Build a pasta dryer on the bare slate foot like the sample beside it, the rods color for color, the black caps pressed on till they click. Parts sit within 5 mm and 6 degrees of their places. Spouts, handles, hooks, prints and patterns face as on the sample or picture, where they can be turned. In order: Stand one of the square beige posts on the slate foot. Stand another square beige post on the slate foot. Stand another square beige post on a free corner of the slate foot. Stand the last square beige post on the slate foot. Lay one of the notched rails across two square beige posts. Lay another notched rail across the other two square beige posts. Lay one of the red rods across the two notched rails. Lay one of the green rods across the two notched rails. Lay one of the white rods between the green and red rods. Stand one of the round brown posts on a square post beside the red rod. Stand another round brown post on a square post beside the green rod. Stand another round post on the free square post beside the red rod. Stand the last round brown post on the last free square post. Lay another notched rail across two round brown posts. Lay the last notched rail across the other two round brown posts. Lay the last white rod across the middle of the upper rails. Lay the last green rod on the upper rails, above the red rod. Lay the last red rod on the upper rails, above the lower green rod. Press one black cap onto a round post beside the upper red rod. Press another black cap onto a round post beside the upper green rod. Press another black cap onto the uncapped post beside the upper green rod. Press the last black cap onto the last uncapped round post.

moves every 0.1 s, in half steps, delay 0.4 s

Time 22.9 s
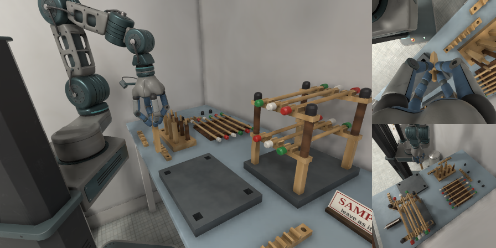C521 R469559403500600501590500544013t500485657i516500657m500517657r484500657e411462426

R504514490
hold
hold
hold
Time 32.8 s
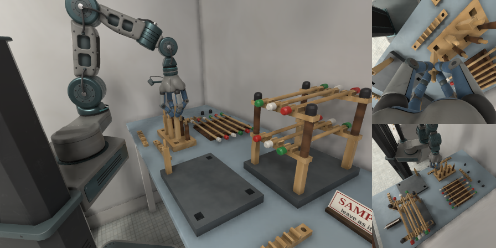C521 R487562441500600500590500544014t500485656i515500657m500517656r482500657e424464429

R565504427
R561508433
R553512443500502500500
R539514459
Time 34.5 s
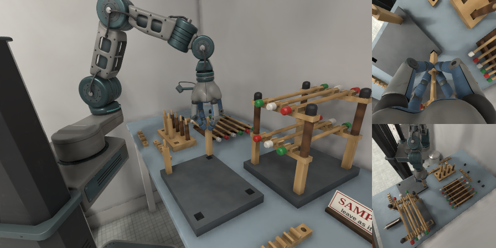C521 R514568410501600499590499543014t500485656i515500657m500517656r482500657e450470421

R500534502
R500534502
R498522500
hold
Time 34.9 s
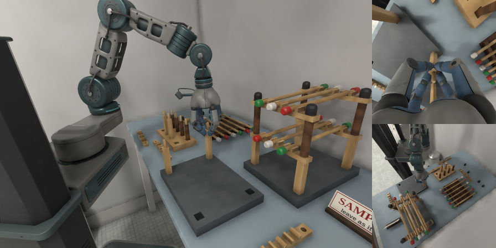C521 R514573410502600499590498543013t500485656i515500657m500517656r483500657e452471420

hold
R500510502t500515492i475500485m500476486r524500486
R500504502500500502500t500505498i491500496m500492496r509500496
R500502502500500504500t500499500i501500500m500501500r499500500
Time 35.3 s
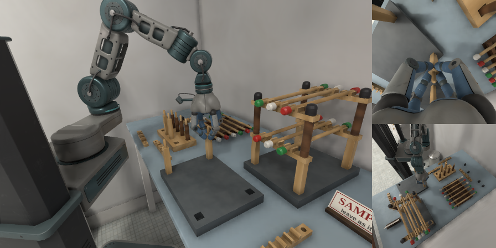C521 R514576410503600499590498543013t500485656i515500657m500517656r483500656e453472420

R500498502502500504500t500497500i503500500m500503500r497500500
R500490500502500504500t500495500i505500500m500505500r495500500
R500478500t500489500i513500500m500511500r489500500
R500458500
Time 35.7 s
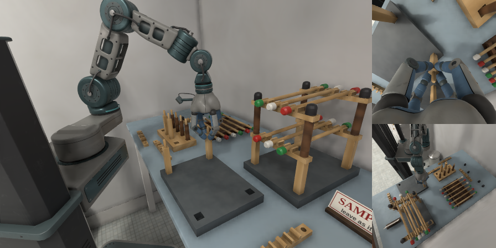C521 R514576410502600499590499543016t500483657i516500657m500518657r481500657e453472420

R498440500i508500500m500506500r494500500
R496434504
R492436512
R478448530
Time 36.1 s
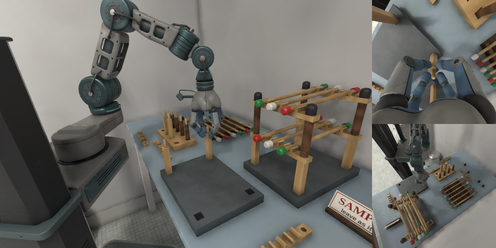C521 R514571410500600500590500543034t500474657i526500657m500527657r473500657e452471420

R463462547
R449478563
R441490575
R437500579
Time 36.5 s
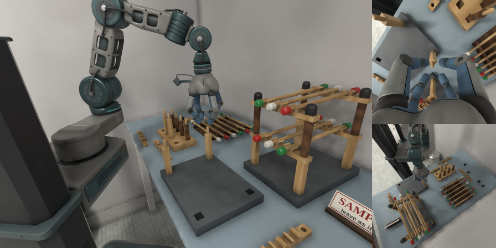C521 R512558413500600500590500543039t500471657i529500657m500529657r471500657e445467422

R435506579
R437508579
R437510581
R439514579
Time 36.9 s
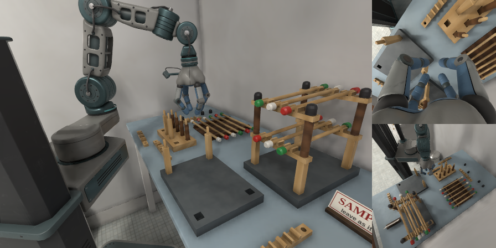C521 R500555429500600500590500543039t500471657i529500657m500529657r471500657e432465427

R439516575
R447516567
R453516559
R465518545
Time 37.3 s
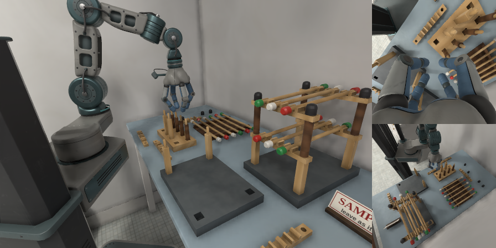C521 R486557446500600500590500543039t500471657i529500657m500529657r471500657e422464430

R476518530
R488516516
R496512506
R500506500500498500500
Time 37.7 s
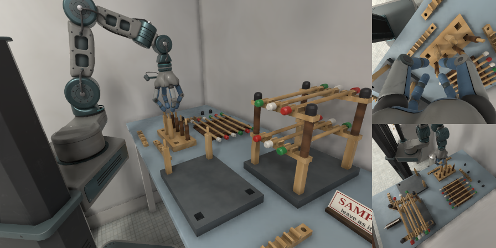C521 R476561459500600500590500543039t500471657i529500657m500529657r471500657e417464432

hold
hold
R500516500t500503500i496500500m500496500r504500500
R502536498
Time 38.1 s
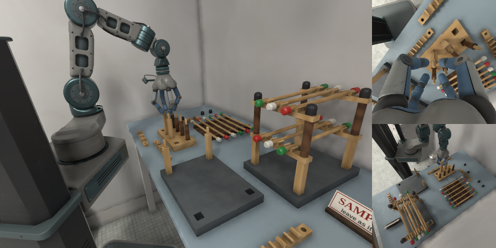C521 R474563461500600500590500543039t500471657i529500657m500529657r471500657e417464433

R502548500500498500500t500503500i496500500
R500548500t500503500i495500500m500496500r504500500
R500536500t500503500r504500500
R500522500t500503500i496500500m500496500r504500500
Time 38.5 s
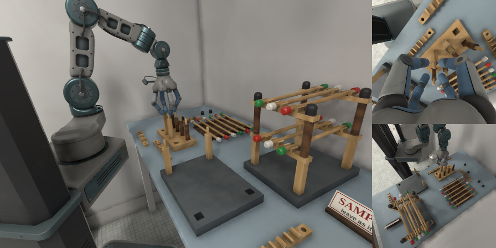C521 R474567461500600500590500544034t500473657i526500657m500526657r473500657e419465434

R500512500t500504500i495500500m500496500r504500500
Rr504500500
R500498500t500504500i495500500m500496500r504500500
R500492500t500504500i495500500m500496500r504500500
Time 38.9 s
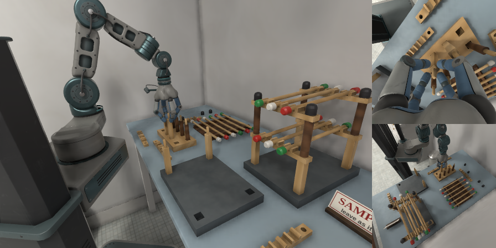C521 R474575461500600500590500544027t500477657i522500657m500523657r477500657e423466436

R500484500i495500500r504500500
R500474498t500499501i500500499m500496501r499500500
R500458494t500507496i487500493m500489494r512500494
R504446488t500515491i475500484m500477486r524500485
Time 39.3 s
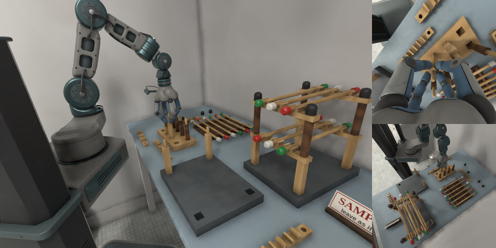C521 R474575461500600500590500544019t500481657i518500658m500519657r481500657e423466436

R509448464t500522487i467500478m500469478r534500478
R515458438t500520488m500470479r532500479
R519470412m500471480
R524480398
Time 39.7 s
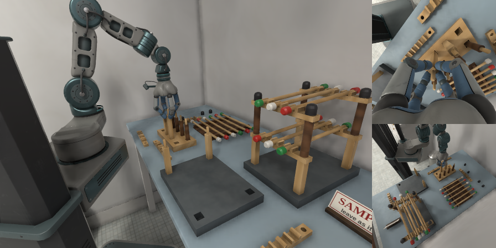C521 R475567460500600500590500545015t500482656i516500657m500516657r482500657e419464433

R524488392
R524494390500502500500
R524498390
R524500390
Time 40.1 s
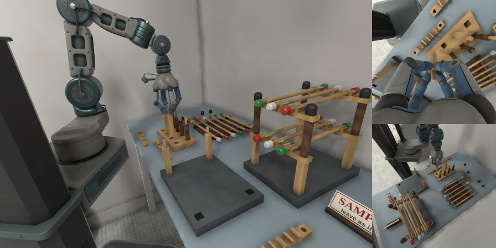C521 R478559442500600500590500545014t500483656i515500657m500516656r483500656e415463428

R526500390
R526502390
R526504390e546508475
R524504390
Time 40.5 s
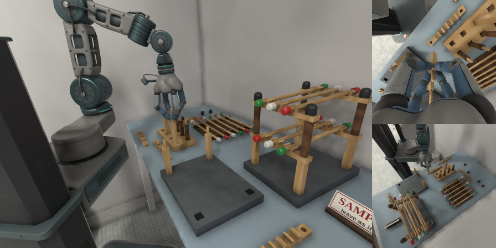C521 R483559418500600501590499544014t500483656i515500657m500516656r483500656e419462426

R522504392
R526506392
R526508390
R524508390498502500500
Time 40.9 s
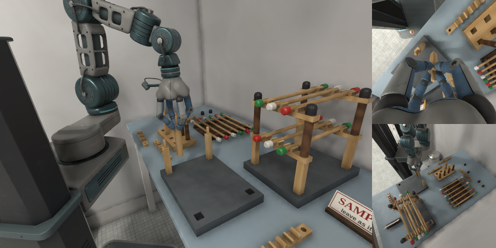C521 R488559395500600501590500544014t500483656i515500657m500516656r483500656e429463420

R526508390
R526508394
R521510402
R519512412
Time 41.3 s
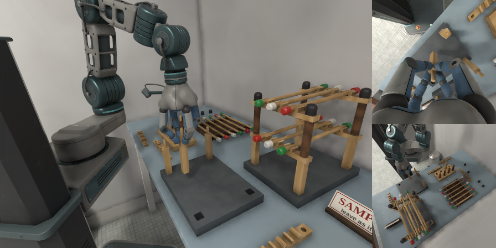C521 R494561371500600501590500543014t500483656i515500657m500516656r483500656e442466410

R515514430
R511514450
R506512474
R502510490
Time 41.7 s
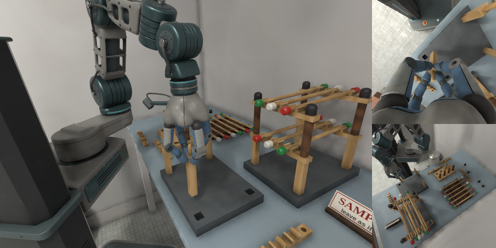C521 R499563349499600501590500543014t500483656i515500657m500516656r483500656e454470397

hold
hold
R500500500
R500500500t500519489i469499479m500471479r531499479
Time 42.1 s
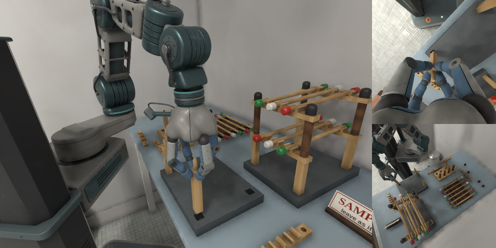C521 R500566342500600500590500543014t500483656i515500657m500516656r483500656e457472392

R500502500i469499479r531499479
R498508502498500498500i469499479r531499479
R496516504498500496500i469499479r531499479
R496522502i469499479r531499479
R498526500i469499479r531499479
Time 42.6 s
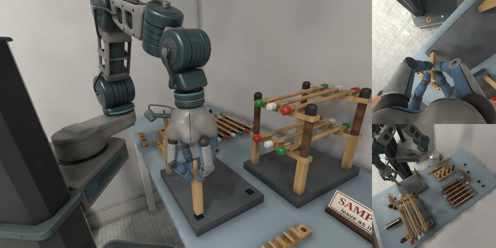C521 R500566342500600500590500543014t500483656i515500657m500515656r483500656e457472392

R502528500i469499479r531499479
R502530502i469499479r531499479
R500534502i469498480r531498480
R500534502i469498480r531498480
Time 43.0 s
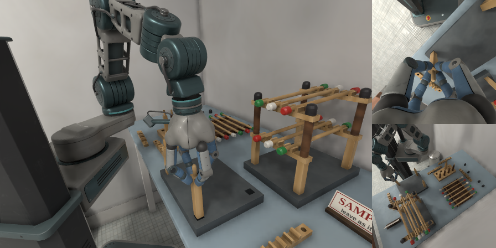C521 R500571342502600499590499543014t500483656i515500657m500515656r483500656e457473392

R500526502i469498480r531498480
Ri469500479m500471480
hold
hold
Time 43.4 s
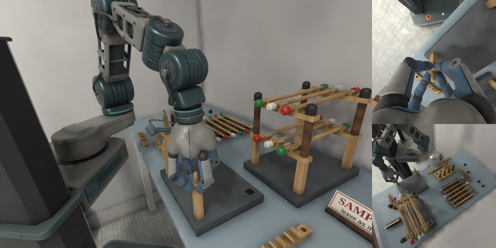C521 R500576342502600499590499543013t500483656i515500657m500515656r483500656e458474390

R500510502t500510495i483500491m500484491r517500491
R500504502t500499500i500500501m500500499r501500500
R500502502502500502500t500498500i502500500m500502500r498500500
R500498502502500504500t500496500i504500500m500504500r496500500
R500488500t500491500i511500499m500510500r491500499
R500474500t500489501i512500500m500512501r490500500
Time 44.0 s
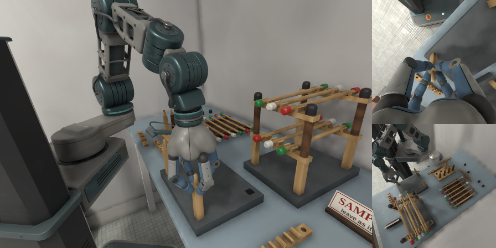C521 R500576342502600499590499543014t500483656i515500657m500516656r482500656e458474390

R500450500t500493501i509500500m500509501r492500500
R500432502r496500501
R498428512r499500501
R494434526
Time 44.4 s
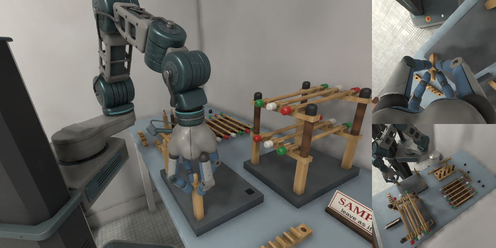C521 R500574342500600500590500543027t500476656i522500657m500522656r476500657e458474391

R487444554502500500500
R479456580
R475472598
R474484604
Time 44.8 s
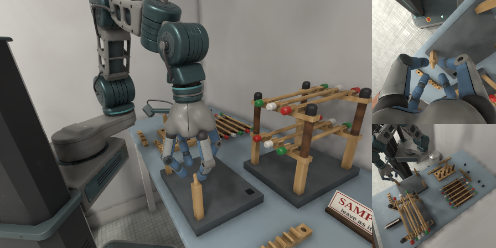C521 R499560344500600499590500543039t500471657i529500657m500529657r471500657e454469397

R474492606502500498500
R472496608
R472500608
R474504608
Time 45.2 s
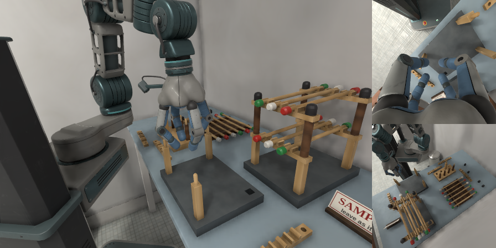C521 R495552362501600500590500543039t500471657i529500657m500529657r471500658e442465410

R474506606502498500500
R472508608
R472508608
R474510606
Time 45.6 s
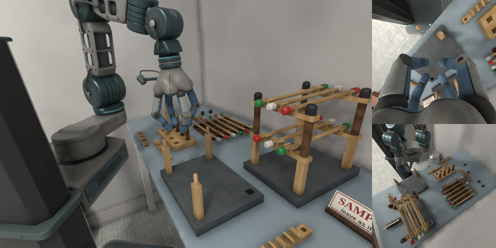C521 R489551385502600500590498543039t500471657i529500657m500529657r471500658e428463421

R474510606502500498500
R474510606
R472510608
R474512608502498500500
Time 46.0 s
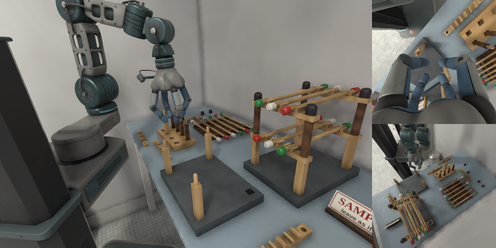C521 R484553409502600500590498543039t500471657i529500657m500529657r471500658e416462426

R474514606
R474512606502500498500
R474512606
R474514604
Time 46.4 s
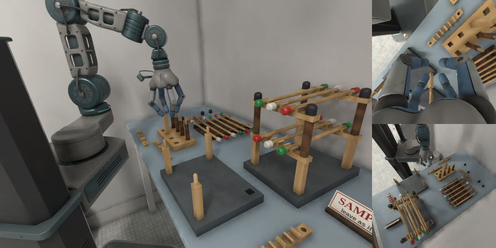C521 R478555432503600501590497544039t500471657i529500657m500529657r471500658e409462426

R477514596504498498500
R479514584
R485514566
R489516548
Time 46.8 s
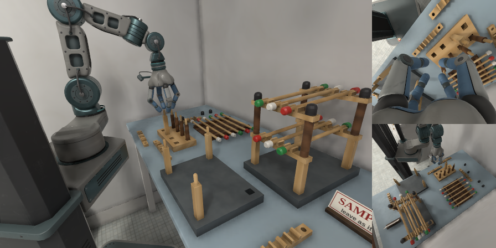C521 R472558455504600501590496544039t500471657i529500657m500529657r471500658e410463429

R494514528
R498510510
hold
R502502500
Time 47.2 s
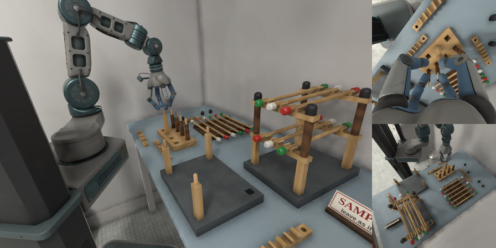C521 R468561472505600502590495544039t500471657i529500657m500529657r471500658e413464434

hold
hold
R500516500t500504501i496500501m500496501r506500500
R500534502500502500500
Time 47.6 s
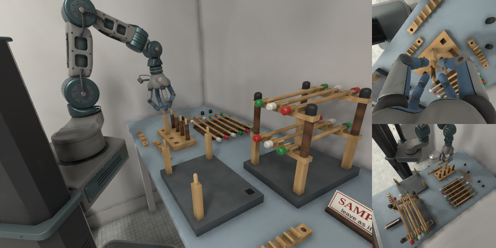C521 R468563474505600502590495544039t500471657i529500657m500529657r471500658e413464435

R500548502t500504500i496500500m500495500e514514518
R500550502t500506500i494500500m500494500r506500500
R498538500t500506500i494500500m500494500r506500500
R502522500t500505500m500494500r506500500
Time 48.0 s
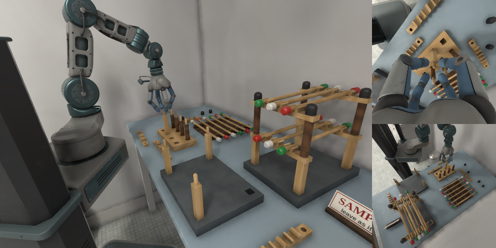C521 R468567475505600502590495544034t500474658i526500658m500527658r474500658e415465436

R502510500t500506500i495500500m500494500r506500500
Rt500506500i494500500m500494500r506500500
Rt500503500i494500500m500494500r503500500
R500496500t500508495i487500493m500487493r513500493
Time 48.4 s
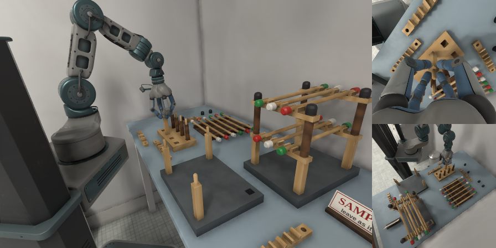C521 R468575475505600502590495544022t500480658i521500658m500520658r481500658e418467439

R498486500t500516490i476500485m500475484r525500484
R500476500t500522485i467500476m500466475r534500475
R500460496t500521487m500467477r533500477
R502450490i468500478m500468478r532500478
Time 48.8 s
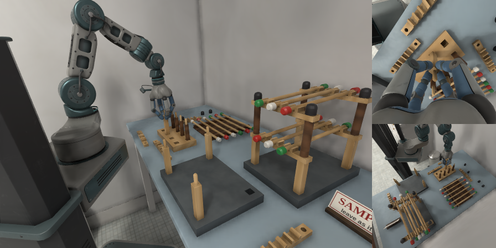C521 R468575475505600502590495544016t500482658i518500659m500517659r483500659e418467439

R506450468
R513458444
R519468420
R523478406
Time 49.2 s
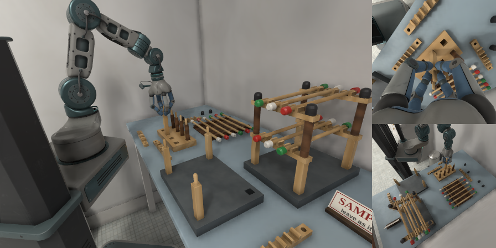C521 R468567474505600503590494544014t500484656i517500657m500516657r485500657e414465436

R528486398
R532492396
R536496399
R537498401
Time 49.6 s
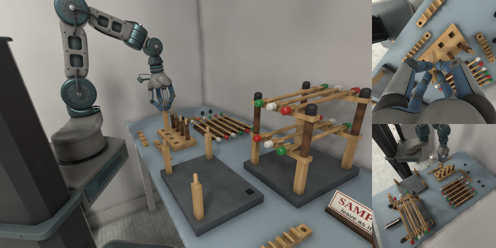C521 R471560458505600503590494544014t500484656i517500657m500516657r485500657e410463429

R541498401
R543500403
R547502405
R551504405
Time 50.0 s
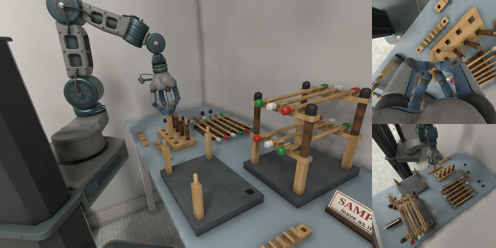C521 R479559436505600503590494544014t500484656i517500657m500516657r485500657e411462427

R555502407
R557504409
R561504413
R563504415
